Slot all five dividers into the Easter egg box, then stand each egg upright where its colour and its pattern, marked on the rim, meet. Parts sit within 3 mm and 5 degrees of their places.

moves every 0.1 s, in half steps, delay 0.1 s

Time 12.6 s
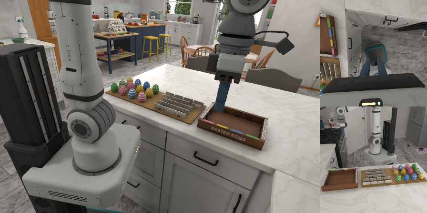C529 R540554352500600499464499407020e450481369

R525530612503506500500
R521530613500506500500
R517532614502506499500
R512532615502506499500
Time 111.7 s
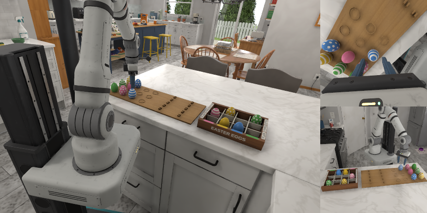C529 R467600484500600500522500402050e457489408

hold
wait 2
R500514500
R500530500
R500538500
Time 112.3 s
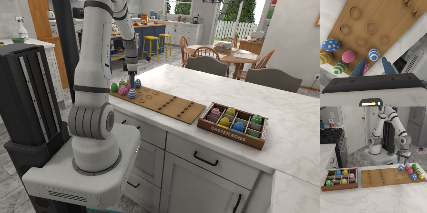C529 R467602484500600500522500402050e457490409

R502536499
R502528499
R500518500
hold
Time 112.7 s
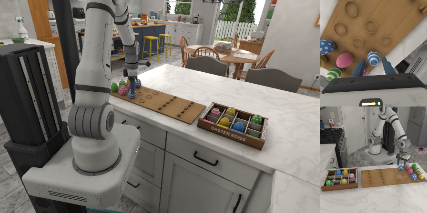C529 R467609484500600500522500402050e458491413

R500502500
hold
R500500500500500500483
hold
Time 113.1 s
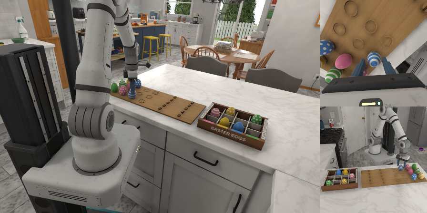C529 R467609484500600500522500402047e458491413

hold
hold
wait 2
R500482500
R505466496
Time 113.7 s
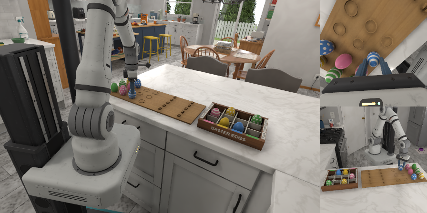C529 R467609484500600500522500402036e457491412

R524454488
R549454478
R577466464
R594480453
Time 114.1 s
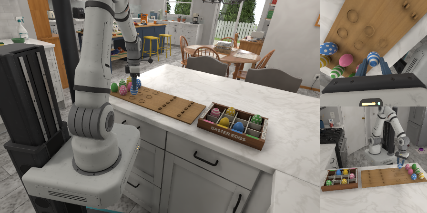C529 R476600480500600500522500402036e460488405

R601490450
R604490450
R604492450
R605490451
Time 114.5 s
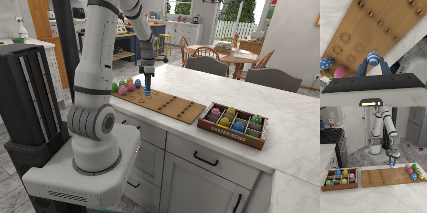C529 R494598471499600500522500402036e465487399

R604490450
R604490450
R604492450
R605492451
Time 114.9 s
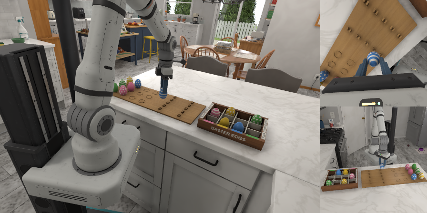C529 R515596461499600500522500402036e472487396

R605492451
R604492450
R605492451
R605490451
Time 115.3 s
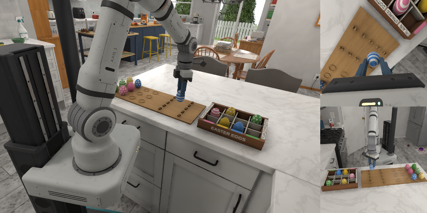C529 R537594451499600500522500402036e480489395

R605490451
R605492451
R604494450
R604494450
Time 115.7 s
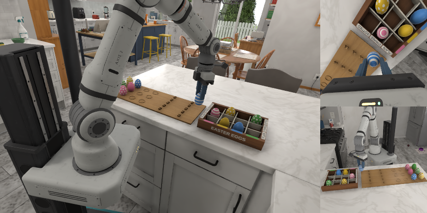C529 R558593441500600500522500402036e491492394

R605496451
R605498451500502500500
R602500451
R598498452
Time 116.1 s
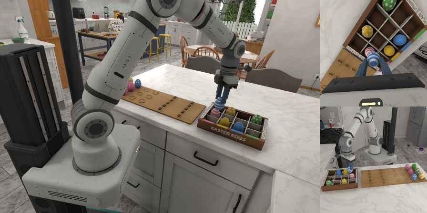C529 R582592430499600500521500402036e504499393

R588500458
R571500467
R550500476
R530498486
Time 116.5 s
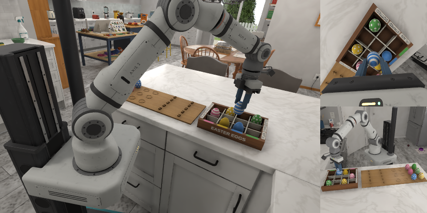C529 R596592423499600500521500402036e514506392

R515498493
hold
hold
hold
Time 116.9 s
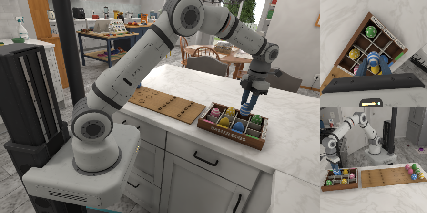C529 R599592422500600500521500402036e515507391

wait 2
R498516501
R496536501
R496556501
R498562501
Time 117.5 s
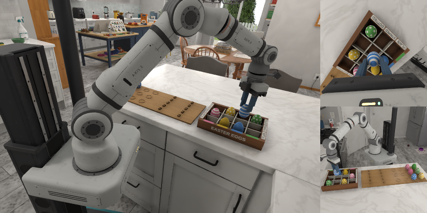C529 R599597422499600500521500402036e516508392

R498554501
R500540500
R499526498
R499518498
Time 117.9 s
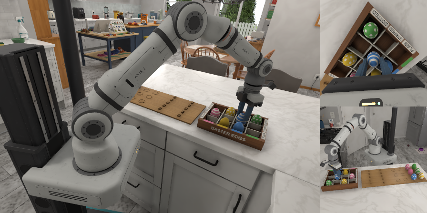C529 R599607422499600500521500402036e519511393

R500510500
R500506500500500497514
hold
R498500501500500500500
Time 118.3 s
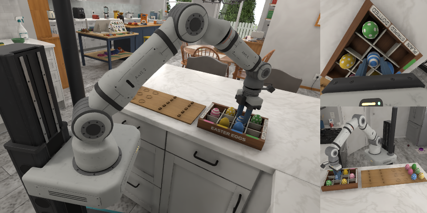C529 R599609422501600500521500402036e519511393

hold
R500500500
hold
hold
hold
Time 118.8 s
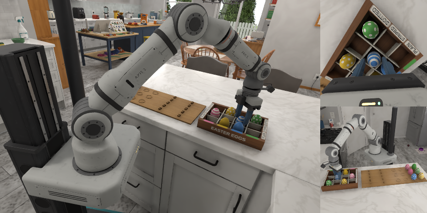C529 R599609422500600500521500402050e519511393

R500478500
R497460503
R482454515
R459466532
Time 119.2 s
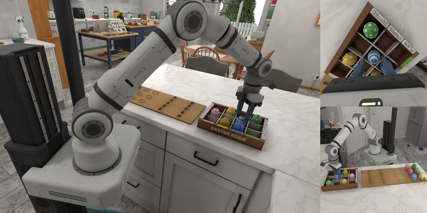C529 R597603423500600500521500402050e516508393

R436480551
R419492565
R410498573
R408500574
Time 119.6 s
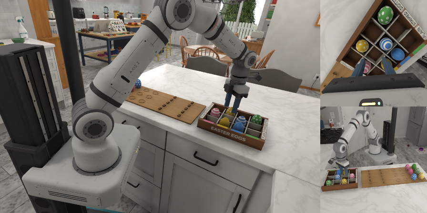C529 R580601437500600500521500402050e507502397

R407498572
R407498572
R405498574
R406500575
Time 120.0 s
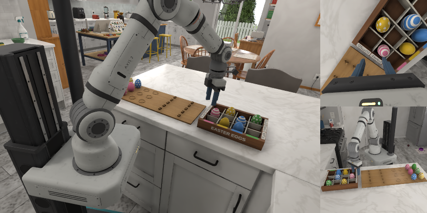C529 R560601452501600500521500402050e496498402

R408500574
R407500572
R407500572
R408500574
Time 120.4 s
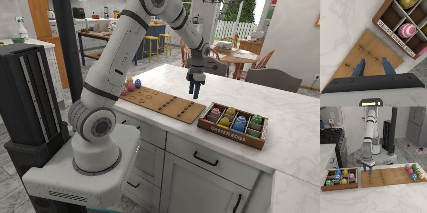C529 R544601465500600500521500402050e488496407

R408500574
R408498574
R408498574
R408500574
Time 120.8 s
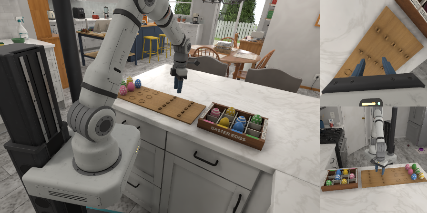C529 R522600482500600500521500402050e480496413

R408500574
R408500574
R408498574
R408500574
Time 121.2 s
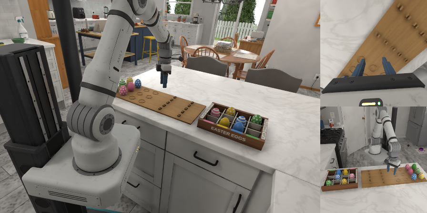C529 R506600496500600500521500402050e474498420

R408500574
R408500574
R410500573
R411498571
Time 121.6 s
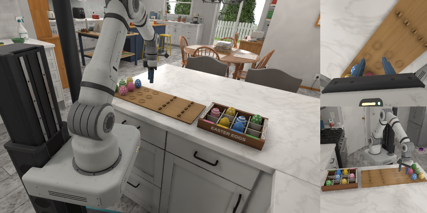C529 R487600511500600500521500402050e467502429

R422500562
R434500552
R454500536
R471500524
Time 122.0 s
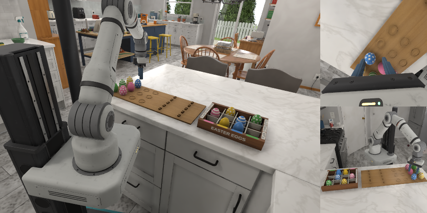C529 R473600522500600500521500402050e461507436

R488500510
hold
hold
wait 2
R499514498
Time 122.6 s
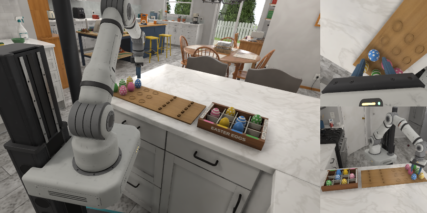C529 R471600523500600500521500402050e460508437

R499528498
R499538498
R500536500
R499528498
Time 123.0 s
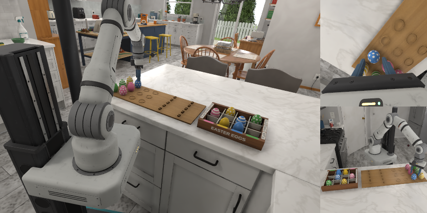C529 R471606523500600500521500402050e461509438

R500518500
R500508500
hold
hold
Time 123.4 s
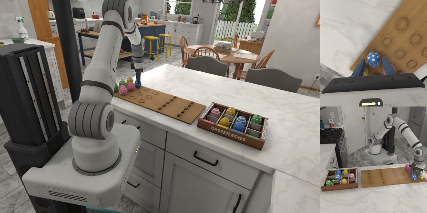C529 R471610523500600500521500402050e461510439

R500498500500498500484
hold
hold
hold
hold
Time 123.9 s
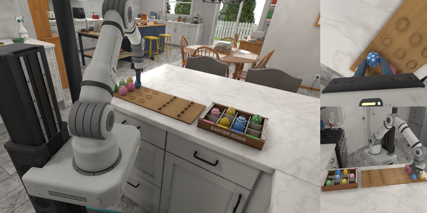C529 R471609523500600500522500402036e461510439

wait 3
R500482500
R505464496
R523452484
R548456468
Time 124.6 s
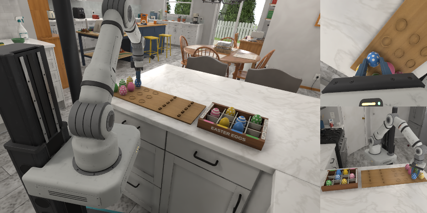C529 R472605522500600500522500402036e461508436

R574468451
R591482440
R597490435
R598490437
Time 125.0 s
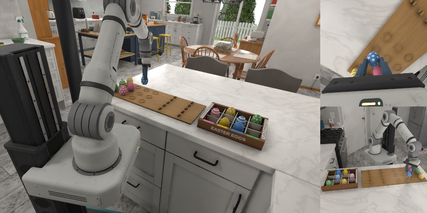C529 R487599512500600500522500402036e468502428

R598492437
R598492437
R597492435
R597490435
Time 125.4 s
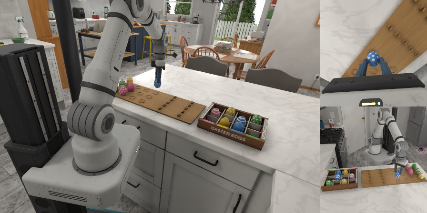C529 R507597499500600500522500402036e475499420

R597492435
R598490437
R598492437499502498500
R598492437
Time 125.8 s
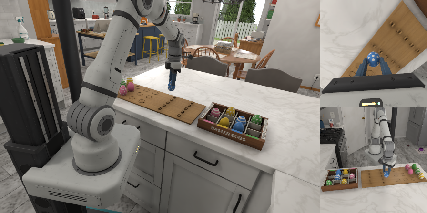C529 R527596486500600500522500402036e483497414

R598492437
R598492437
R598492437
R598492437
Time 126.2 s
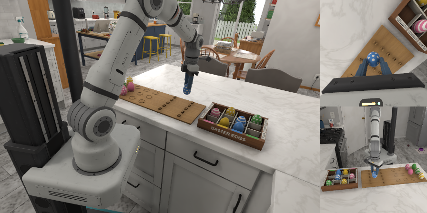C529 R548594473500600500521500402036e491498409

R598490437
R598492437
R598494437
R598494437
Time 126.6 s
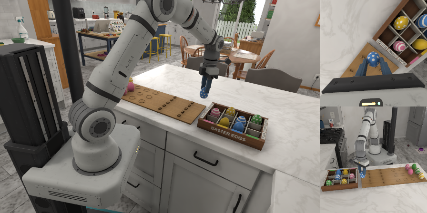C529 R568593460500600500521500402036e501502405

R598496437
R598498437
R597498435
R594498438
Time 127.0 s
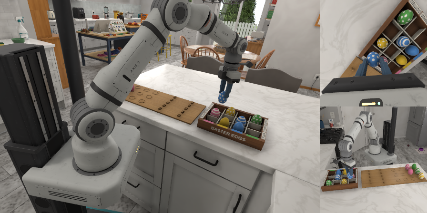C529 R588592447500600500521500402036e512508402

R583500447
R568500457
R547500469
R530500480
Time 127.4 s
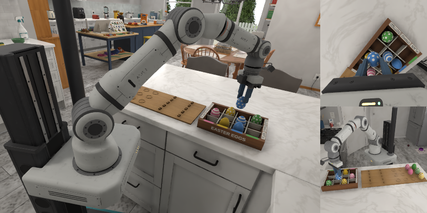C529 R604592437500600500521500402036e521515399

R514500491
hold
R500498500
hold
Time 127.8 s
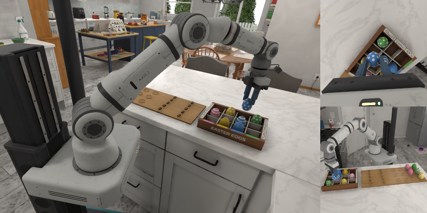C529 R607592435500600500521500402036e522517399

hold
hold
hold
R497516500
R497534500
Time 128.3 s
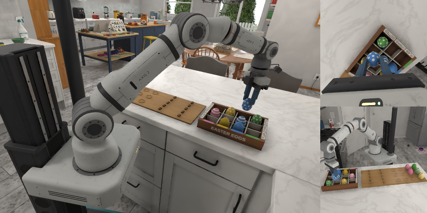C529 R607593435501600500521500402036e522517399

R500554500
R500560500
R500554500
R499540498
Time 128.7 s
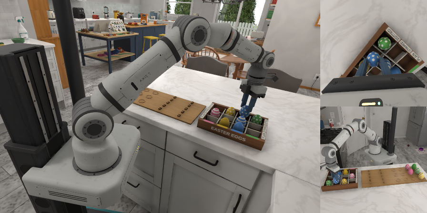C529 R607605435500600500521500402036e524519400

R500528500
R500518500
R498510501
R497506500500500500514
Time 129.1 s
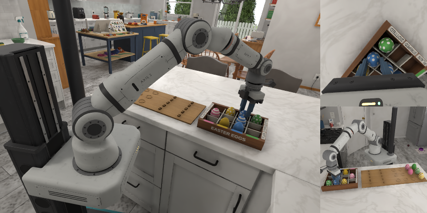C529 R607609435500600500521500402036e525521400

R500502500
hold
hold
hold
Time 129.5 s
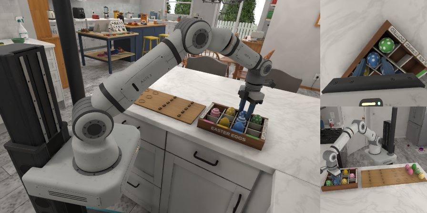C529 R607609435500600500521500402050e525521400

hold
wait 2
R499478498
R496460501
R476454512
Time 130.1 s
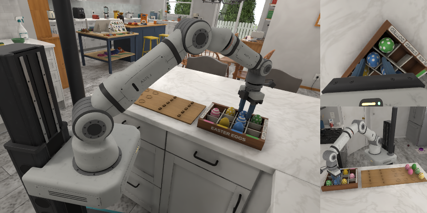C529 R607607435500600500521500402050e524519400

R452466524
R425480539
R408492545
R397498552
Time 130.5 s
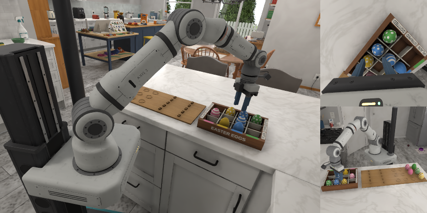C529 R593601442501600500521500402050e515510401

R393498553
R393498553
R393500553
R394500554
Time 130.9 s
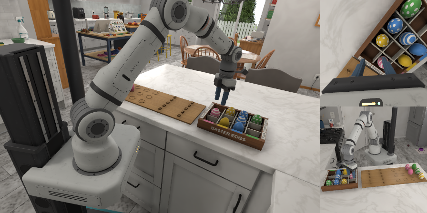C529 R574601451501600500521500402050e502502404

R394500554
R393498553
R393498553
R394498554
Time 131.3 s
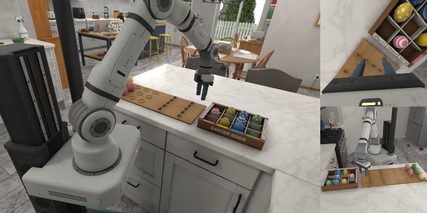C529 R552601462501600500521500402050e491497406

R394500554
R396500553
R394500551
R394498551
